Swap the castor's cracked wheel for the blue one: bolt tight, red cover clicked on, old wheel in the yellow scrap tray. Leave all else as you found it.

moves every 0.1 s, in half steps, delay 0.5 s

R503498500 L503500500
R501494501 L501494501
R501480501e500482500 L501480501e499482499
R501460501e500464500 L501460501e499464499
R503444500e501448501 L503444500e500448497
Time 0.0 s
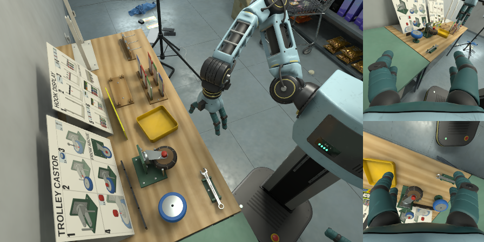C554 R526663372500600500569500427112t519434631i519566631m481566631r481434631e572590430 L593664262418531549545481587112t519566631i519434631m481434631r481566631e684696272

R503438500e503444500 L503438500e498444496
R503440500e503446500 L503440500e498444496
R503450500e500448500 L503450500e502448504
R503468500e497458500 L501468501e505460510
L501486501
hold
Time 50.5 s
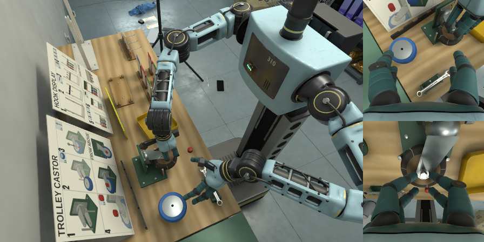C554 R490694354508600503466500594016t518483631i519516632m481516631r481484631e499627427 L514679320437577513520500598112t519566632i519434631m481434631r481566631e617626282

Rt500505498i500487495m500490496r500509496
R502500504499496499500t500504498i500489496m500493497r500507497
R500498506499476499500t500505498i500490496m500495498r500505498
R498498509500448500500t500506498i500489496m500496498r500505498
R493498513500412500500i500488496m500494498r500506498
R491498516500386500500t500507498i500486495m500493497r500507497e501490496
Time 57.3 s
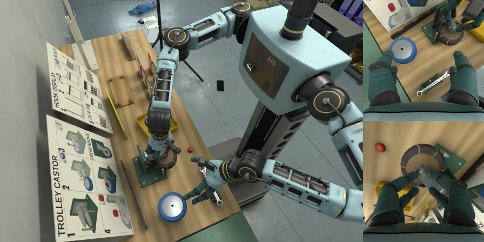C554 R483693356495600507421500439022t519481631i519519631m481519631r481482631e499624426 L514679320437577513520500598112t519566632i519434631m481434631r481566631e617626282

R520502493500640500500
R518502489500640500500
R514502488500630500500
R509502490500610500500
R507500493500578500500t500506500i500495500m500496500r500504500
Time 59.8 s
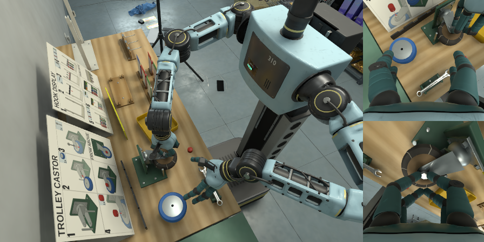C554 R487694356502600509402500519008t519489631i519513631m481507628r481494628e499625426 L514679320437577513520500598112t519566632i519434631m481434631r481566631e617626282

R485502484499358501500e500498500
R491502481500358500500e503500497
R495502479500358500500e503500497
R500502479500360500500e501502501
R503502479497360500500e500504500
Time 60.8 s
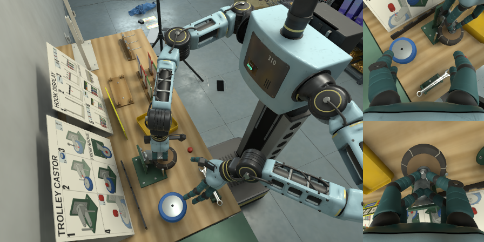C554 R482694351492600498530501405008t519489631i519513630m481507628r481494628e499624426 L514679320437577513520500598112t519566632i519434631m481434631r481566631e617626282

R522502496499358499500e501506499
R524502500499358499500
R523500505499360499500
R520500508499370499500
R517500511499390499500
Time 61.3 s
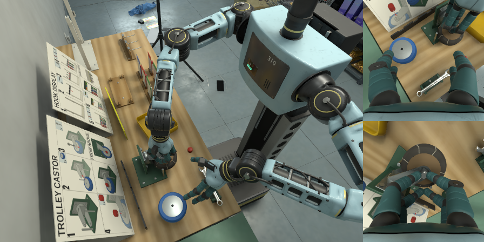C554 R485694348499600492599500486008t519489631i519513631m481507628r481494628e499625426 L514679320437577513520500598112t519566632i519434631m481434631r481566631e617626282

R513500509499422499500
R509500505499456499500e501500499
Re501496499
hold
hold
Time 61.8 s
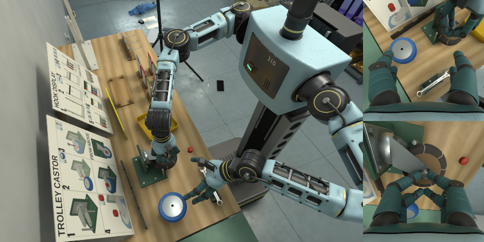C554 R489694349505600494575500567008t519489631i519514631m481507628r481494628e499626426 L514679320437577513520500598112t519566632i519434631m481434631r481566631e617626282

hold
Rt499506498i501490497m500496499r500504499
Rt500502499i500497499m500499500r500501500
Rt500499500i500501500m500501500r500499500
Rt500497500i500503500m500503500r500497500
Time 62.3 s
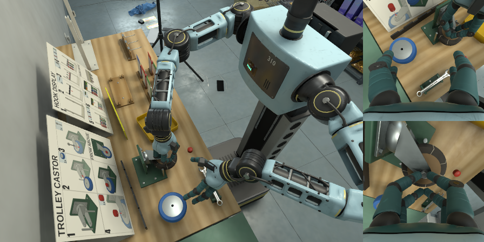C554 R489694349507600495560500580008t519489631i519514631m481507628r481494628e499626426 L514679320437577513520500598112t519566632i519434631m481434631r481566631e617626282

Rt500495500i500505500m500505500r500495500
Rt500492500i500506500m500507501r500492501
Rt499492500i500505500m500507502r500492502
Rt499496500i500501500m500506502r500493502
R500500503499504501500t499500500i500499500m500505502r500495502
R497498500499526501500t500501500
R494498497500556500500r500498501
R490496496500594500500
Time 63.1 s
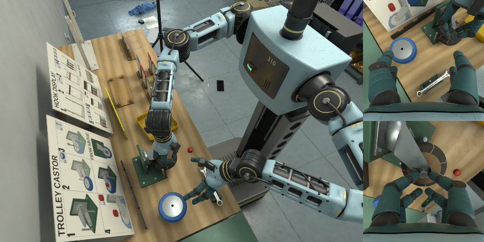C554 R490694349507600495560500580023t519481631i519520631m481514629r481486629e499626426 L514679320437577513520500598112t519566632i519434631m481434631r481566631e617626282

R486496495500622500500e500494497
R481496497500640500500e500492497
R480496498500646500500e503492494
R480496504500648500500e501494496
R481498509500650500500e501494496
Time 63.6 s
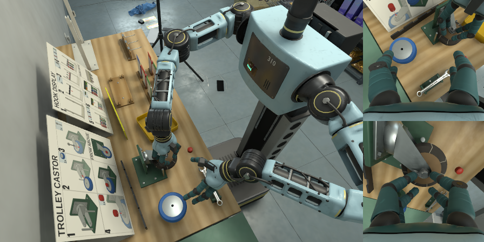C554 R489694348505600493580500561023t518481631i519519631m481518631r481482631e499626427 L514679320437577513520500598112t519566632i519434631m481434631r481566631e617626282

R482498514500650500500e501496496
R484498518500650500500e501496496
R490498520500650500500e503496494
R493498523501648501500e503500494
R498498523501648501500e504498496
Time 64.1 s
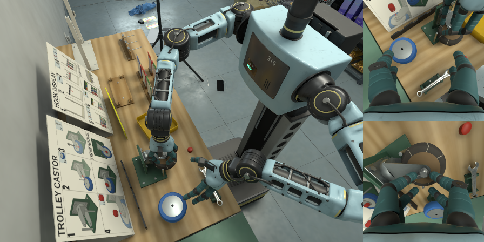C554 R485693348498600492596500472023t518481631i519519631m481518631r481481631e499624426 L514679320437577513520500598112t519566632i519434631m481434631r481566631e617626282

R502500524501648501500e504502496
R508498524499650501500e501500496
R512500522499650501500e501502496
R516500521500650500500e501504501
R518500516500650500500e503506497
